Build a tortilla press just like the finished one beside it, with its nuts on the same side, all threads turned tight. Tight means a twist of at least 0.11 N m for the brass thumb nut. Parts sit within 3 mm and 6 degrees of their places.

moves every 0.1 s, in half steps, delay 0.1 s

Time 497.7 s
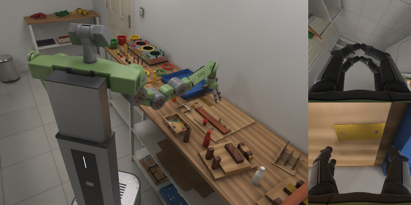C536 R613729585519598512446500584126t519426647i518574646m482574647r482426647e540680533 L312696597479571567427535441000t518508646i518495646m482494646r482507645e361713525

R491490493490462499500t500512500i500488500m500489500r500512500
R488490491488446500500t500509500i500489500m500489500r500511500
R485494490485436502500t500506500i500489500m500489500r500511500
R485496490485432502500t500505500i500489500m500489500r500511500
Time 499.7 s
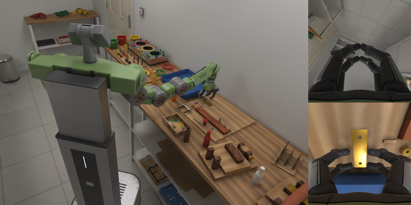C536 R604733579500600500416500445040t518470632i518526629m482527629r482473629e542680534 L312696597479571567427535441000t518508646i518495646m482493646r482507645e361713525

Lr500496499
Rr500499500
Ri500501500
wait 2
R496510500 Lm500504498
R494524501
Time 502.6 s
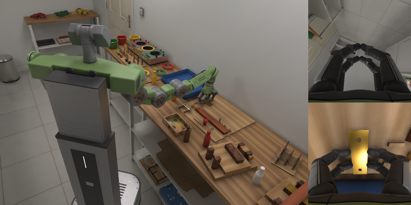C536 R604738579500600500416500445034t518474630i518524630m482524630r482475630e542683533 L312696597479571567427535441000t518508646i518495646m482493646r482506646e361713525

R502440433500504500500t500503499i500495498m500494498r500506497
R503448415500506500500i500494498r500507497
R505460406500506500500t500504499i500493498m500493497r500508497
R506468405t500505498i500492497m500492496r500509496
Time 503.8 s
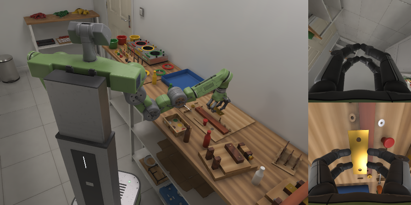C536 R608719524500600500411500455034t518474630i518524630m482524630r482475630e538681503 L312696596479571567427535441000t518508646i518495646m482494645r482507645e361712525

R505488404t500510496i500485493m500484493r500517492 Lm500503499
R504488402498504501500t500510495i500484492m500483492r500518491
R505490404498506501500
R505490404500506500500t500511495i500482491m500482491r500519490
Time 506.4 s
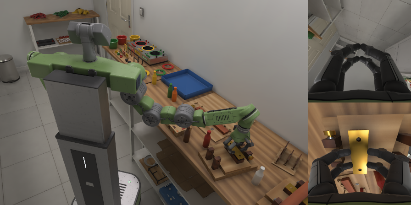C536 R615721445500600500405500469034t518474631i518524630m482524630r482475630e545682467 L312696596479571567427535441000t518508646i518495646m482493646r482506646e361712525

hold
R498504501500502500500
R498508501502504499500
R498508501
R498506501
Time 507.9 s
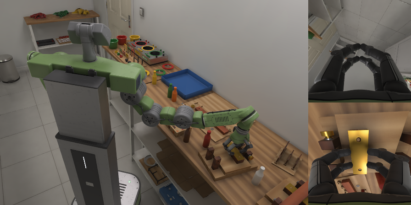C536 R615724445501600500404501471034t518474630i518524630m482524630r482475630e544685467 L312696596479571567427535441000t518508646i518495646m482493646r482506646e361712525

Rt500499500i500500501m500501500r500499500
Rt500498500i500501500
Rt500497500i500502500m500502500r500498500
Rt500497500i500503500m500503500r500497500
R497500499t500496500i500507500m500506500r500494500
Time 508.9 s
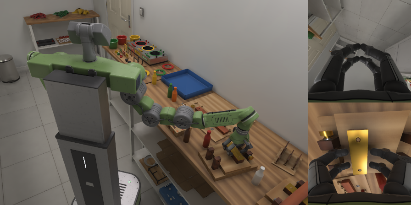C536 R615725445500600501404500471046t519469630i518531630m482531630r482469630e544685467 L312696596479571567427535441000t518508646i518495646m482493646r482506646e361712525

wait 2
R499478505t500504500i500495500m500495500r500505500
R498458520500498500500t500510500i500489500m500489500r500511500
R497454558500494500500t500507500i500489500m500489500r500511500
R497466597500490500500i500495500m500495500r500505500
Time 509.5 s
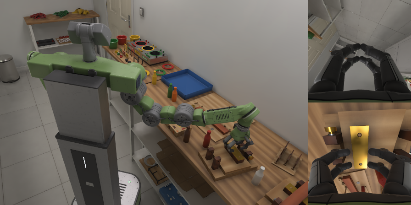C536 R615718451500600501405500469031t519476630i518523630m482523630r482477631e544680469 L312696596479571568427535441000t518508646i518495646m482493646r482506646e361712525

R498478622500488500500t500501500i500496500m500496500r500504500
R497488628500488500500
R496496630501488502500t500502500
R497500628501488502500i500499500m500500501
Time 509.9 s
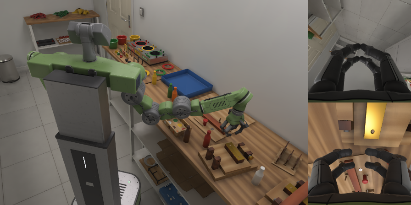C536 R614715478500600500408500460026t518478630i518519630m482519630r482481631e542678483 L312696597479571567427535441000t518508646i518495646m482493646r482506646e361712525

R497504628500488500500t500505498i500491496m500491496r500509496
R497508628502488499500t500502500i500500501m500500501r500500501
R496516626502488499500t500505499i500494498m500494498r500506498
R497520620502488499500t500500501i500504502m500504502r500496502
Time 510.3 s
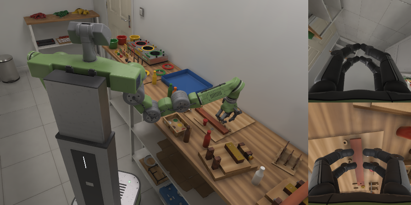C536 R614718506500600500412500452018t518481630i518516630m482516630r482484630e541679496 L312696597479571567427535441000t518508646i518495646m482493646r482506646e361712525

R498528606501490502500
R497532585500492500500e507526543 Le500498500
R498532555 Lr500497499
R498528527502498499500r500499500
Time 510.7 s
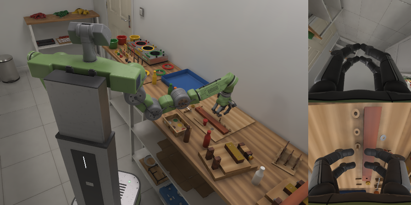C536 R614725524500600499415499447021t518481630i518518631m482518631r482482631e543683505 L312696597479571567427535441000t518508646i518495646m482493646r482506646e361712525

R498514508i500501500
R497506499
hold
R497498499
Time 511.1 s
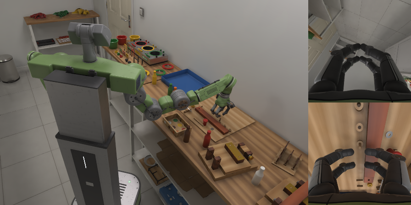C536 R614727526500600500415500447022t518481630i518519631m482519631r482481631e543685505 L312696596479571567427535441000t518508646i518495646m482493646r482506646e361712525

hold
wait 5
R499496498
hold
hold
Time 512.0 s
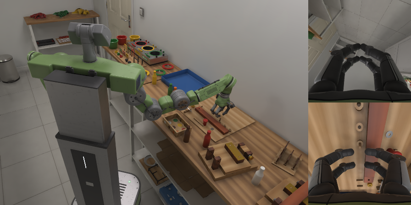C536 R614727526500600500415500447022t518481630i518519631m482519631r482481631e543685505 L312696597479571567427535441000t518508646i518495646m482493646r482506646e361712525

hold
R498516497
R497532495
R495534496500498500500
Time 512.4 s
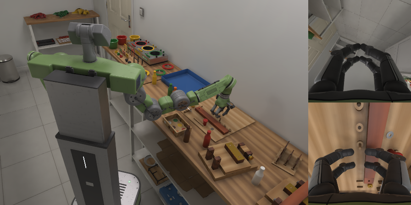C536 R614730525500600500415500447022t518481630i518519631m482519631r482481631e542688505 L312696597479571567427535441000t518508646i518495646m482493646r482506646e361712525

R496522498
R497512499
hold
hold
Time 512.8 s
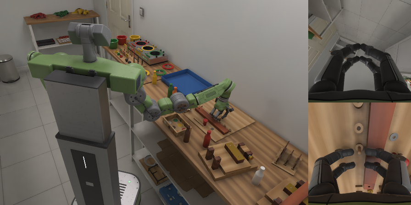C536 R614734525500600500416500446022t518481630i518519631m482519631r482481631e542690505 L312696597479571567427535441000t518508646i518495646m482493646r482506646e361712525

Rt500503500i500497500m500497500r500503500
Rt500505500i500495500m500495500r500505500
R499498498t500505500i500495500m500495500r500505500
Rt500504500i500495500m500495500r500505500
Rt500503500i500495500m500495500r500505500
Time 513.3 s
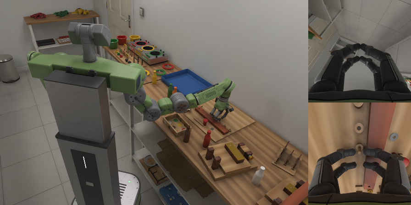C536 R614734525500600500416500446013t519486630i518515631m482514631r482486631e542690505 L312696597479571567427535441000t518508646i518495646m482493646r482506646e361712525

Rt500503500i500495500m500495500r500505500 Lm500504499
Rt500503500i500495500m500495500r500505500
Rt500504500i500495500m500495500r500505500
Rt500499500i500500499m500495500r500505500 Lm500504498r500496498
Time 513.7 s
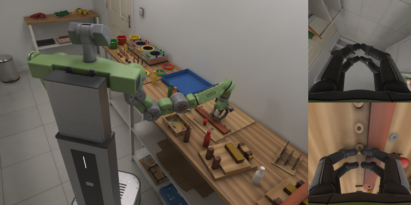C536 R614734525500600500416500446005t519489631i518510631m482508631r482492631e542690505 L312696597479571567427535441000t518508646i518495646m482494646r482507646e361712525

Rt500501498i500497497m500498498r500502498
Rt500503497i500493495m500496496r500504496
Ri500493497m500495496r500504496
Rt500504498r500505497
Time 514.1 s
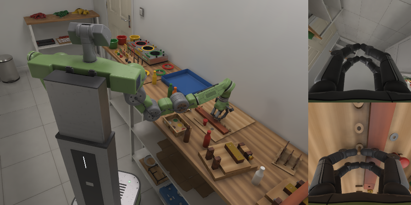C536 R614734525500600500416500446004t519489630i518509630m482506630r482494629e542690505 L312696597479571567427535441000t518508646i518495646m482494646r482506646e361712525

hold
hold
hold
R497488499
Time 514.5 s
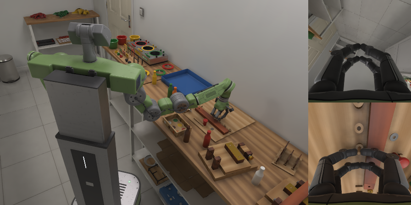C536 R614734525500600500416500446004t519489630i518509630m482506629r482494629e542690505 L312696596479571567427535441000t518508646i518495646m482494646r482506646e361712525

R497476499
R499472498
R498478497
R498486497 Lm500503499r500497499
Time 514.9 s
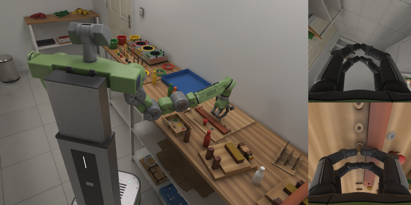C536 R614730525500600500416500446004t519489630i518509630m482506629r482494629e542687505 L312696597479571567427535441000t518508646i518495646m482494646r482506646e361712525

R497494499
hold
hold
R492476510 Li500503498
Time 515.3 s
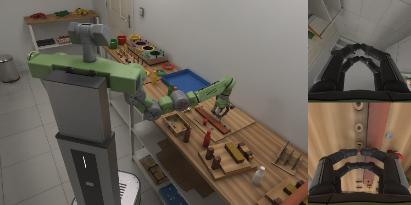C536 R614729525500600500416500446004t519489630i518509630m482506629r482494629e542686505 L312696597479571567427535441000t518508646i518495646m482493646r482507646e361712525

R481454527500498500500
R464442561502494499500
R448446592500490500500
R437454610500488500500
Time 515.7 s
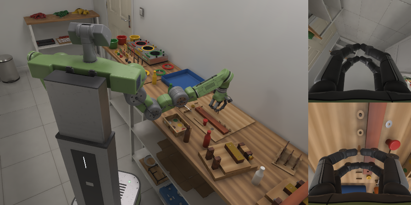C536 R607719538500600500418500443004t519489630i518509630m482506629r482494629e538679511 L312696596479571567427535441000t518508646i518495646m482493646r482507646e361712525

R432466617501488502500
R432476617501488502500
R433484619500488500500
R432492620500488500500
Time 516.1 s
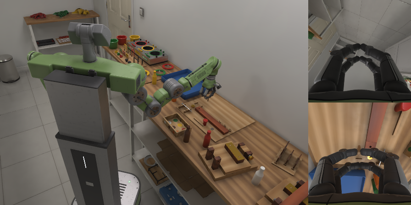C536 R591713567500600500424500435004t519489630i518509630m482506629r482494629e532674523 L312696597479571567427535441000t518508646i518495646m482493646r482507646e361712525

R432496617503488501500
R438506607503490501500
R448514592500490500500
R464522561 Lm500504498
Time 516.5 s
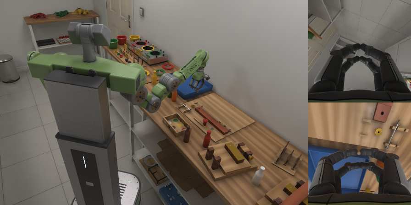C536 R579715588500600499429500429004t519489630i518509630m482506629r482494629e527673535 L311696597479571567427535441000t518508646i518495646m482493646r482507646e361712525

R480522533503496501500
R493514511
R498504501
hold
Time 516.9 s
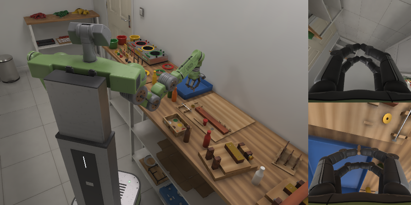C536 R577718591500600501430500429004t519489630i518509630m482506629r482494629e526675537 L311696596479571567427535441000t518508646i518495646m482494646r482507646e361712525

hold
hold
R499494498 L499496498
R499482498e501490502 L499482498e500484500
R499464498e501474502 L499466498e499468503
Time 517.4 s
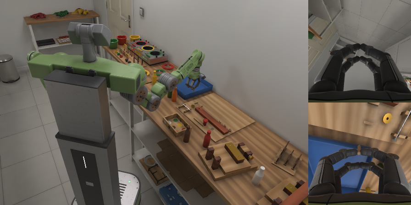C536 R577717591500600500430500429004t519489630i518509630m482506629r482494629e526674537 L311695597479571567427535441000t518508646i518495646m482494646r482507646e361711525

R499450498e501458502 L499452498e498456504
R498448497e499452503 L498450497e498454504
R498452497e498454501 L498454497m500503499e500456500
R499456498e499456503 L499456498i500504499e500456500
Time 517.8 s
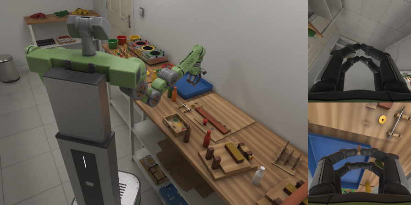C536 R577706591500600501430500429004t519489630i518509630m482506629r482494629e526664537 L311684596479571567427535441000t518508646i518495646m482494646r482507646e361701525

R499456498e499456503 L499456498e501456502
R499460498e498462501 L499462498e502462499
R499476498e498476501 L499478498e505474497
Le505488497
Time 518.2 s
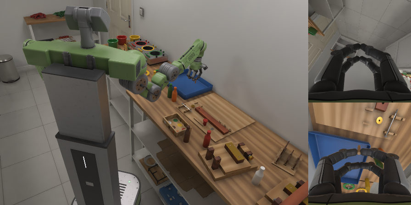C536 R577699591500600501430500429004t519489630i518509630m482506629r482494629e526657537 L311677597479571567428535441000t518508646i518495646m482494646r482507646e361693525

hold
hold
hold
hold
B500502495
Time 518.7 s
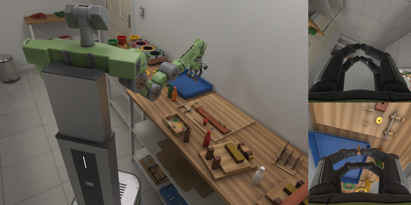C536 R578699591500600501430500429004t519489630i518509630m482506629r482494629e526656537 L311677597479571567427535441000t518508646i518495646m482494646r482507646e362693525

B500509482
B501519464
L495502499 B502527448
B502531441
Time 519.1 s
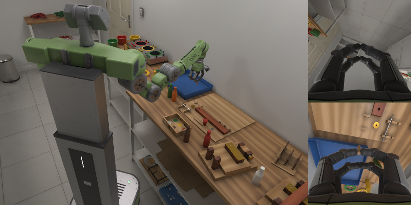C536 R581699581499600501425500434004t519489630i518509630m482506629r482494629e525656529 L316676606484571569423535446000t518508646i518495646m482494646r482507646e360693532

B502530442
Lr500496498 B502526450
B501518465
B500508483
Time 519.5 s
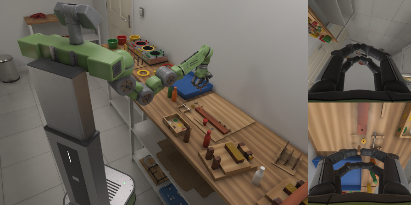C536 R582698559500600501415500447004t519489630i518509630m482506629r482494629e520656518 L325677626496571570416535459000t518508646i518495646m482493646r482506646e358693545

R504502495500500500500
hold
hold
hold
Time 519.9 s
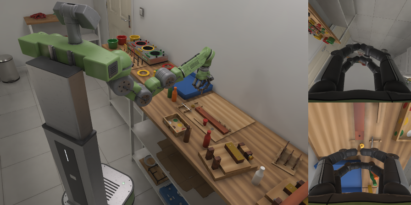C536 R584699556500600501414500448004t519489630i518509630m482506629r482494629e520657517 L328677627496571570415535461000t518508646i518495646m482493646r482506646e358693545

hold
R496504498
R500518496
R501556495500502500500
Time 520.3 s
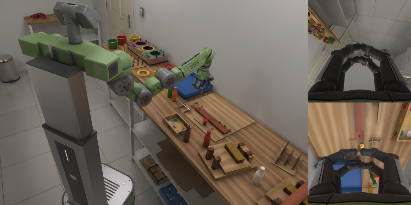C536 R583700557500600500415500448004t519489630i518509630m482506629r482494629e520658517 L327677628497571570415535461000t518508646i518495646m482493646r482506646e358693545

R501592495 Lr500497499
R500604496
R500588496
R498564497499500498500
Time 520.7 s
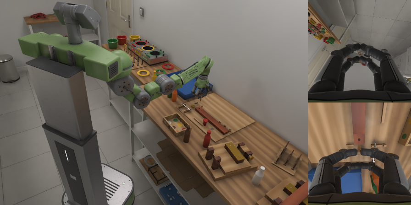C536 R584718556500600500414500449004t519489630i518509630m482506629r482494629e519671516 L327677628497571570415535461000t518508646i518495646m482493646r482507646e358693545

R497540499
R497518499
hold
R499498498
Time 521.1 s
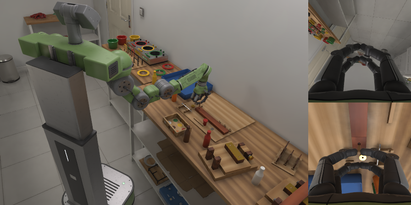C536 R584726556500600500414500449004t519489630i518509630m482506629r482494629e519675516 L327677628497571570415535461000t518508646i518495646m482493646r482507646e358693545

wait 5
R499498498
hold
hold
R500504496
R500508496
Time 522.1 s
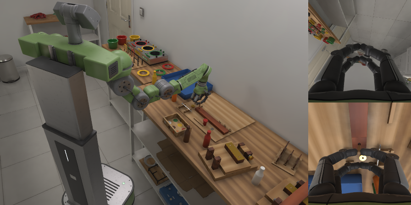C536 R584726556500600500414500449004t519489630i518509630m482506629r482494629e519675516 L327677628497571570415535461000t518508646i518495646m482493646r482507646e358693545

R500508496
R500506496
hold
hold
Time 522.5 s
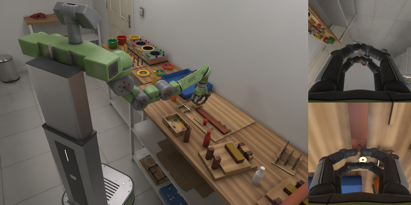C536 R584728555500600500414500449004t519489630i518509630m482506629r482494629e519676515 L327677628497571570415535461000t518508646i518495646m482493646r482507646e358693545

hold
hold
Lm500504498
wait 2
R499502498497500499500
R497504499
R498506501497500499500
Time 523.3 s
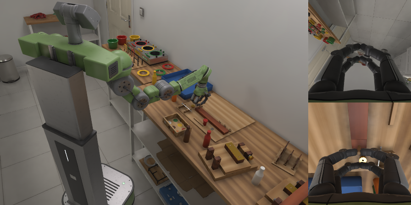C536 R584729555501600498414500449004t519489630i518509630m482506629r482494629e519676516 L327677628497571570415535461000t518508646i518495646m482494646r482507646e358693545

R497506499
R497504499
R499500498
hold
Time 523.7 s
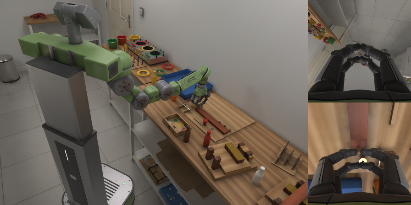C536 R584730555501600498414500449004t519489630i518509630m482506629r482494629e519676516 L327677628497571570415535461000t518508646i518495646m482494646r482507646e358693545

hold
hold
Rt500507497i500489494m500491495r500509495
R499500498t500511493i500483489m500485490r500515490
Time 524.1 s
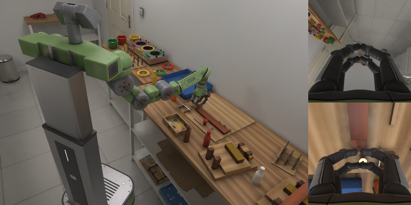C536 R584730555501600498414500449003t519490630i518508630m482506629r482494629e519676516 L327677628497571570415535461000t518508646i518495646m482494646r482507646e358693545

R499504498t500513492i500481487m500483488r500517488 Lm500503499
R499506498t500513492i500480486m500482488r500517488
R499508498
R499508498
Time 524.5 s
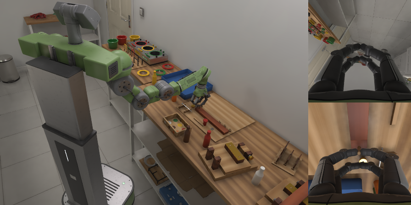C536 R584731555501600498414500449003t519490630i518509630m482505629r482495629e519677516 L327677628497571570415535461000t518508646i518495646m482493646r482507646e358693545

R499502498 Li500503498
R499492498
hold
hold
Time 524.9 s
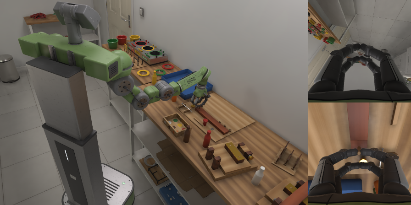C536 R585731555501600498414500449002t519490630i518509630m482505629r482495629e519677516 L327677628497571570415535461000t518508646i518495646m482493646r482507646e358693545

hold
Rt500507497i500489494m500491495r500509495
Rt500500501i500499500m500499500r500501500
Rt500499500i500501500m500501500r500499500
Rt500498500i500502500m500501500r500499500
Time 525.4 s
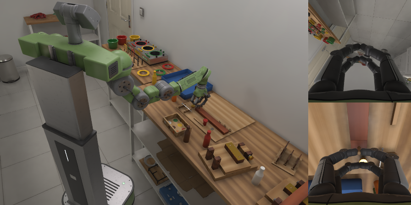C536 R585731555501600498414500449004t519489631i518509631m482506630r482494630e519677516 L327677628497571570415535461000t518508646i518495646m482493646r482507646e358693545

Rt500498499i500502499m500502499r500498499
Rt500497499i500502499m500502499r500498499
Rt500494499i500506499m500508500r500492500
Rt500496500i500505500m500508501r500492501
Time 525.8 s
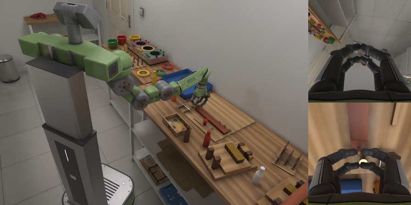C536 R585731555501600498414500449012t519485630i518513630m482509629r482490629e519677516 L327677628497571570415535461000t518508646i518495646m482493646r482507646e358693545

Rm500507501 Li500504499
Rr500497501
R497490499t500501500
R497474499
